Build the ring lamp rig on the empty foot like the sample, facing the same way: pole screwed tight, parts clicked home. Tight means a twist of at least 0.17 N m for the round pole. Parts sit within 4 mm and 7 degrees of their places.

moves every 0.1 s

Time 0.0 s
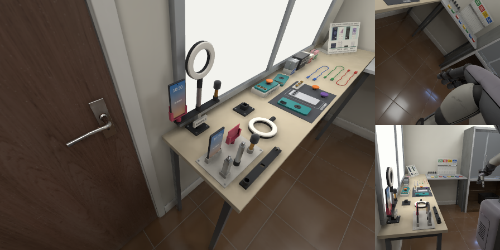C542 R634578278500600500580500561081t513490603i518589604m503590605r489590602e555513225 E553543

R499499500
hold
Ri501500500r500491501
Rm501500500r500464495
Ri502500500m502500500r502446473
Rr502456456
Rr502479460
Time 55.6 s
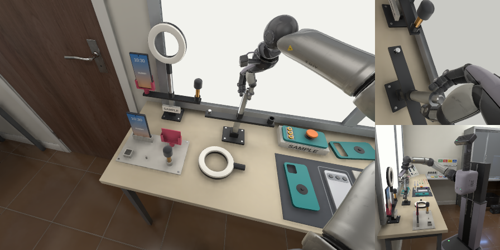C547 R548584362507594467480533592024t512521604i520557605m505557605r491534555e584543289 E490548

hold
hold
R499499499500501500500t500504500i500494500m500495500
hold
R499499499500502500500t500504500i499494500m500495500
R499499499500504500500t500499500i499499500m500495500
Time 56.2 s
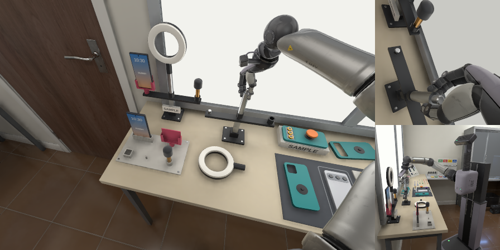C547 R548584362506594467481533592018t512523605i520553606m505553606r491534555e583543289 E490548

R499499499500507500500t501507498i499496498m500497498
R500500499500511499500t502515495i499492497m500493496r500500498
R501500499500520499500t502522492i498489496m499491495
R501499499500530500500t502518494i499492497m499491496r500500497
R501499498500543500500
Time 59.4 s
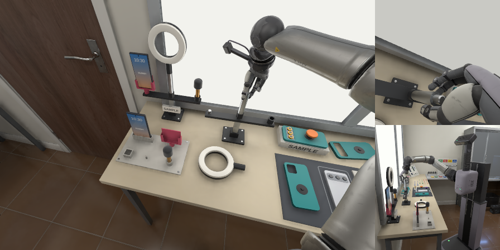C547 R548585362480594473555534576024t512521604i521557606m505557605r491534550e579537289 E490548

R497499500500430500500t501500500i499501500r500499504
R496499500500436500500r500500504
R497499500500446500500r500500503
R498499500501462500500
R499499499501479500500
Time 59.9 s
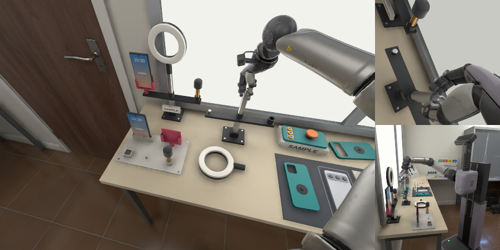C547 R548584362505594467484534593024t513521604i520558606m505557605r491534555e583542288 E490548

R499499499
hold
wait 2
Rt500505500i500493500m501495500
R499499499500501500500
R499499499500502499500i500493499m500495500
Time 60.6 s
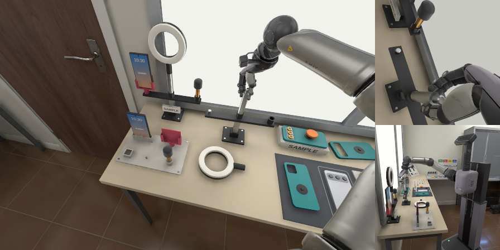C547 R548584362506594467480533592018t513524605i520554606m506555606r491534555e583543289 E490548

R499499499500504499500t500501500i500497499m500499499
R499499499500507500500t501509498i499495498m499495498r500500499
R500499499500511500500t502517494i499492497m499492496r500500497
R500499499500519500500t502519493i498491497m500491496
R501499499500529500500t502514496i499493498m500492497
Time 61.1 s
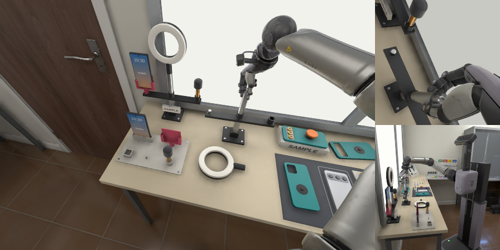C547 R548584362502594467492534594015t512525604i520552605m505554605r491534553e583542288 E490548

R501499499500543500500r500500498
R502499498500555500500r500500498
R502499498500562500500r500500498
R502499497500565499500
R502499497500566499500r500501498
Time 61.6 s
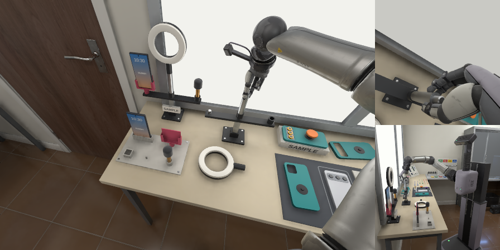C547 R548585362479594474559534573015t512525604i520551605m505554605r491534550e579537288 E490548

R501499497500567499500
R501499496500567500500
R500499496500565500500r500501498
R499499496501556500500
R499499497501545499500
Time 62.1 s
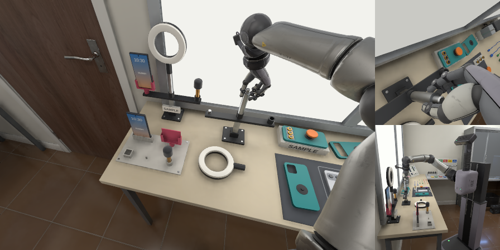C547 R549585362467594502594533494015t512525604i520551605m505554605r491536547e571534292 E490548

R499499498500529500500
hold
R499499499500505500500
hold
hold
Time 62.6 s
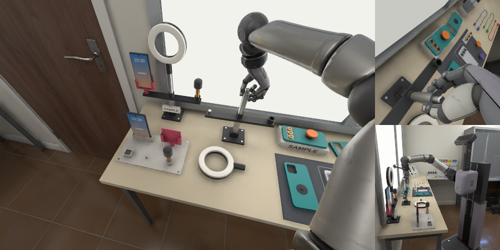C547 R549585362469595510590532471015t512525604i520551605m505554605r491536547e568534294 E490548

Rt504514495r500501500
hold
hold
hold
hold
R499498499500497501500t501507498i499497499m500496498
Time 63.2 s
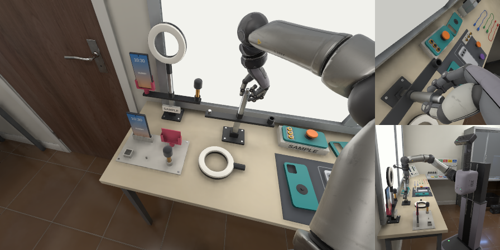C547 R549585362469595510590532471015t513525604i520551605m505554605r491537547e568534294 E490548

R499498499500494501500t499500500i500499500m500499500
R499498499500485500500t500499500i500501500m500502500
R499499500501475500500t500497500i500503500m500503500
R499499501501459500500t500497500m500504500
R499499501500445501500i500502500
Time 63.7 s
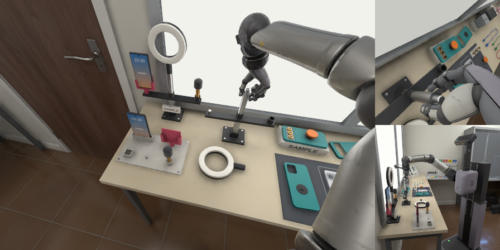C547 R549584362467594502594533496021t513522604i520555606m505557605r491537547e571534292 E490548

R498499502500435501500t500499500m500501500
R498499502500431500500i500501500
R497499501500430500500i500502500r500499503
R497499501500430500500r500498505
R497499500500430500500r500498505
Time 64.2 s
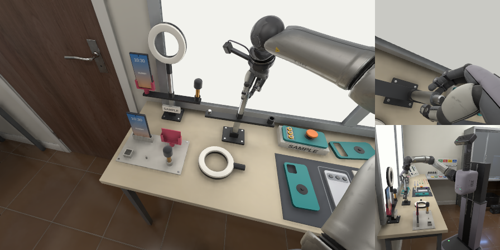C547 R548584362480594473555534576024t513521604i521557606m505558605r491535549e580538289 E490548

R497499500500432500500r500498505
R497499500500441500500r500499504
R497499500501453500500i499500500
R498499499501471500500
hold
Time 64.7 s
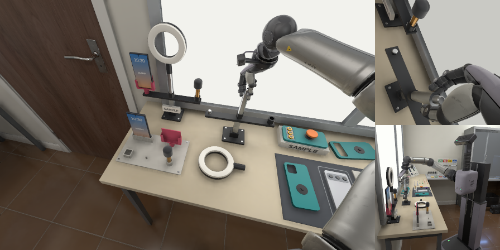C547 R548584362505594467484534593024t513521604i520557606m505558605r491534555e583543289 E490548

R499499499500495500500
hold
hold
hold
R499499499500501499500t500504500i500494500m500495500
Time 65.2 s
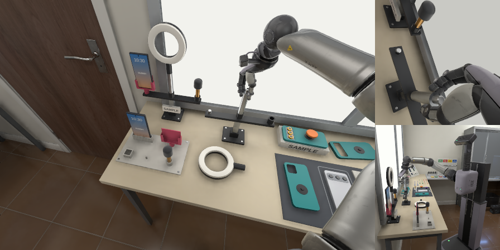C547 R548584362506594467480534592024t513521604i520557606m505558605r491534555e584543289 E490548

hold
R499499499500502500500i500494500m500494500
R499499499500504500500t500499500i500498499m500499499
R500499499500507500500t501508498i499495498m500496498
R500499499500511500500t502516495i499492497m500493497r500500498
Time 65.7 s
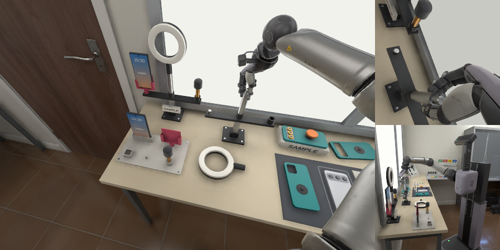C547 R548584362505594466485534593017t513524604i520552605m505554605r491534555e583543289 E490548

R500499499500520500500t502521492i498489496m499490496
R501499499500530500500t502520493r500500497
R501499498500543500500m499489496
R502499498500554499500r500500498
R502499498500562499500r500500498e485483501
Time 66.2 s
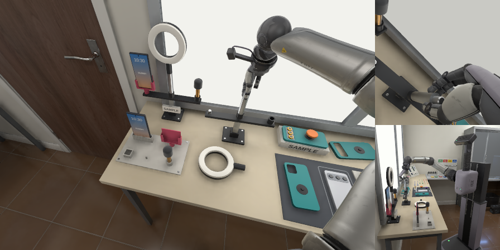C547 R548584362486594469536534587015t512525604i519551605m505554605r492534552e582540288 E490548

R502499497500565500500r500500498
R502499496500566500500
R501499496500566500500i499491497r500501498
R501499496500567500500
R500499496500565500500
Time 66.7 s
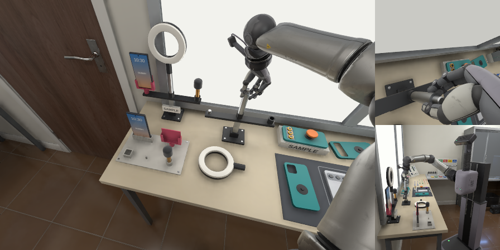C547 R549584362467594494592534519015t512525604i520551605m505554605r491535549e574534290 E490548

R499499496500557499500r500501498
R499499496500545499500
R499499497501529500500
hold
hold
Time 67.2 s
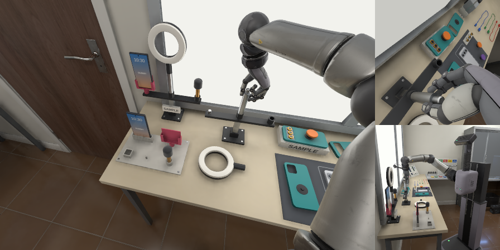C547 R549584362469594511590533471015t512525604i520551605m505554605r491536547e568533293 E490548

hold
hold
R498499499500497500500t502515495i499493498m500492497r500501500
R498499499500493500500t501505499i500498500m500497499r500501500
R499499500500485500500t500499500i500501500m500501500r500499500
R499499500500475501500t500498500i500502500m500502500r500499500
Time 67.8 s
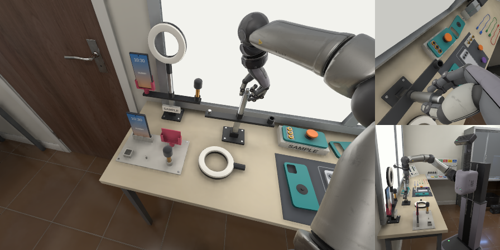C547 R549584362468594509592533478017t513524604i520552606m505554605r491536547e569533293 E490548

R499499501500459501500t499497500i500503500m500504500
R499499502500445501500
R498499502500435500500i500501499m500502500
R498499502500431500500i500501500r500500502
R497499501500430500500i500502500r500499504
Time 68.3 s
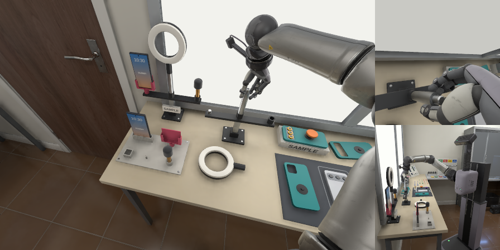C547 R548584362470594483581534548023t512521604i520555605m505558605r491535547e576536290 E490548

R497499501500430500500r500499506
R496500500500430500500r500499505
R496500500500432500500i500501500r500500504
R497499500500441500500r500500503
R498499500500453500500
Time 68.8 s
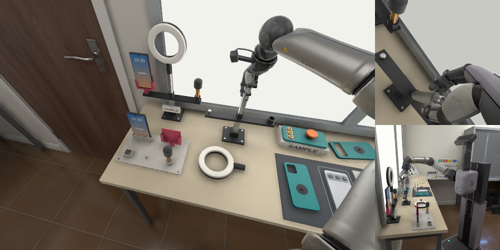C547 R548585362498594465504535594024t512521604i520557605m505558605r492534554e583542289 E490548

R498499499500471500500
hold
R499499499501495500500
hold
hold
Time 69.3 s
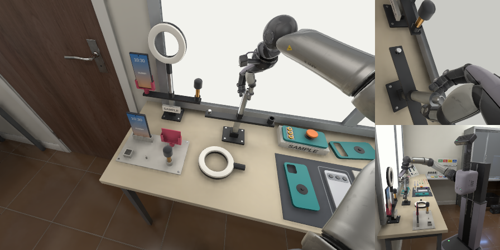C547 R548584362507594467480534592024t512521604i520558605m505558605r492534555e583543289 E490548

hold
Rt500504500i500495500m500495500
R499499499500501499500
R499499499500502499500t500504500i500495500m500495500
R499499499500504500500t500499500i500494500
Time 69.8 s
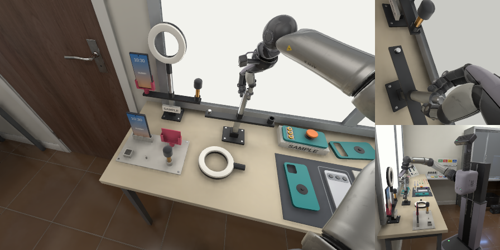C547 R548584362507594467481534592018t512523604i520553606m505554606r492534555e583543289 E490548

R499499499500507500500t501504499i499497499m500497499
R500499499500511500500t502513496i499495498m500494497r500500498
R500499499500520500500t502519494i498493497m500492496
R500499499500530500500t502515496i499494498m500493497r500500497
R501499499500543500500m500492497
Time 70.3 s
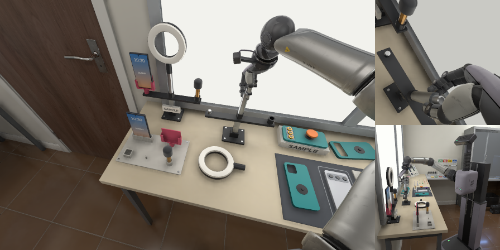C547 R548585362497594466507534594016t512525604i520552605m505554605r492534553e583542288 E490548

R502499498500554500500t502515496i499493498m500491497r500500498
R502499498500562500500r500500498
R502499498500565499500t503516495m500490496r500500498
R501499497500566499500r500500498
R501499497500566500500t503519493i498491497m499489495r500500498e478486507
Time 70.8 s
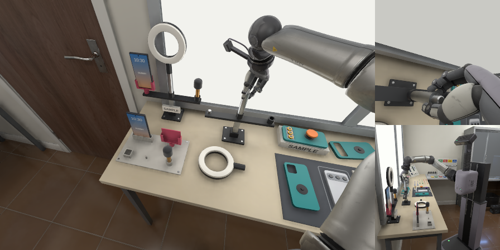C547 R548585362472594481578534553016t512525604i520552605m506554606r492534550e578537289 E490548

R500499496500566500500t503520493m499488495r500501498
R500499496500565500500r500501498
R500499496500557499500
R499499497500546499500
R499499498501529500500t504520493r500501499
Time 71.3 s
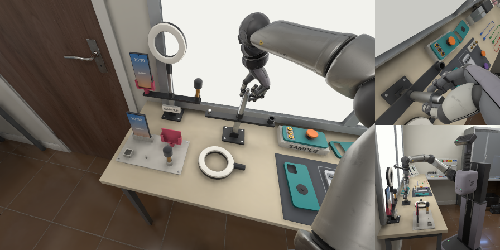C547 R549585362468594508592533478015t512525604i520552605m505554605r492535548e569533293 E490548

hold
hold
R499499499500501500500
hold
hold
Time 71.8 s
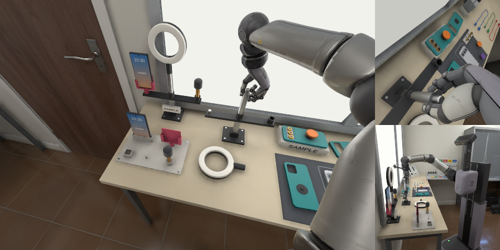C547 R549585362469594511590533471015t512525604i520552605m505554605r491536547e568533293 E490548

R499499500500497500500t502510497i499495499m500494498
R499499500500493501500t499500500i500500501m500500501
R499499500500485501500t500498500i500501500m500502500
R499499500500475501500t500497500i500502500m500503500
R499500501500459500500t500497499i500503499m500504499
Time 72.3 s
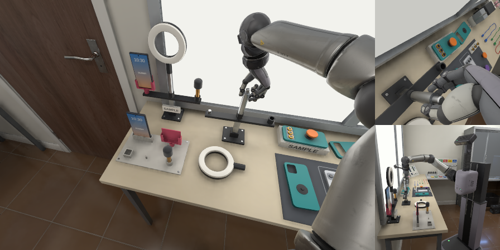C547 R549585362466594504594534490020t512522604i520554606m505556606r492536547e570533293 E490548

R499499502500445500500t500498500
R499499502500435500500t500499500
R498499502500431501500i500502500r500499503
R497499501500430500500r500499504
R497499501500430500500m500499500r500499504
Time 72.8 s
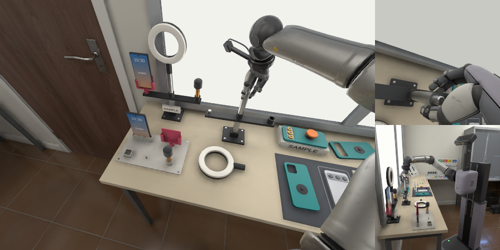C547 R548585362477594474562535570025t512521604i520557605m505558605r492535550e578537289 E490548

R496499500500430500500t501500500r500499505
R496499500501432500500r500499504
R497499500501441500500r500499503
R498499500501453500500r500500502
R498499499500471500500r500500501
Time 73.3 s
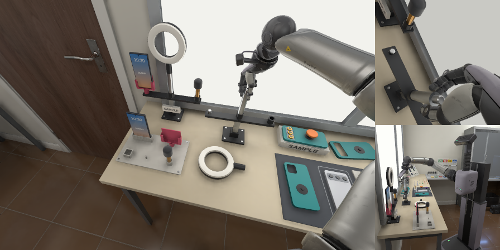C547 R548585362504594466487534593024t513521604i520557605m505557605r492534555e583542289 E490548

hold
R499499499500495500500
hold
hold
hold
R499500499500501500500t500504500i500495500m501495500
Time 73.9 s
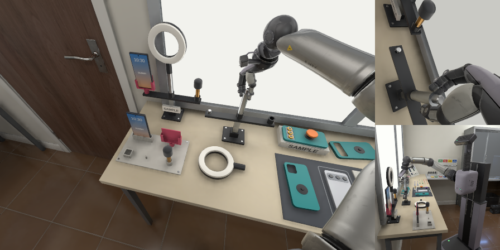C547 R548585362507594467480534592024t513521604i520557605m505557605r492534555e583543289 E490548

hold
R499499499500502500500t500504500i500495500m500495500
R499499499500504500500t500499500i500499500m500499500
R499499499500507499500t500507498i499497499m499496498r500500499
R500499499500511499500t501515495i499493497m500493496r500500497
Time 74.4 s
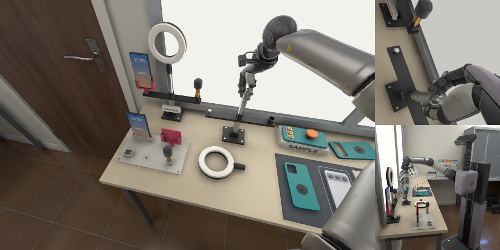C547 R548585362505594466485534593017t512524604i520553605m505554605r492534555e583543289 E490548

R500499499500519500500t502521493i498490497m499490496
R501499499500530500500i499491497
R501498498500543500500m499489496r500500498
R502499498500555500500t503519493r500500498
R502499498500562500500r500500498
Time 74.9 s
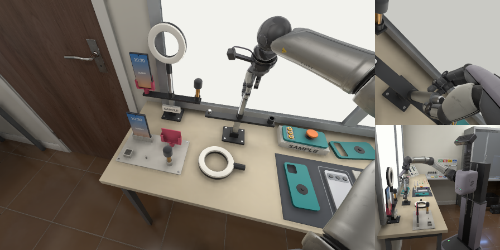C547 R548585362486594469536534587015t512525604i520552605m505554605r492534551e582540288 E490548

R502499497500565500500r500500498
R501499497500566500500
R501499496500566500500m500489495r500501498
R500499496500566500500
R500499496500565500500
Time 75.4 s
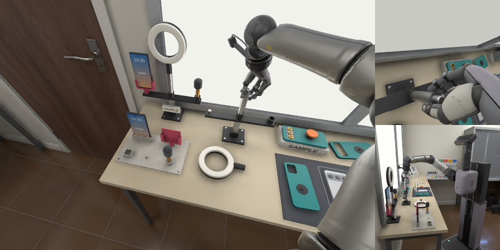C547 R549585362466594493592534520015t512525604i520552605m505554605r492535548e575535290 E490548

R499499496500557500500r500501499
R499499497500546500500
R498499498500529500500
hold
hold
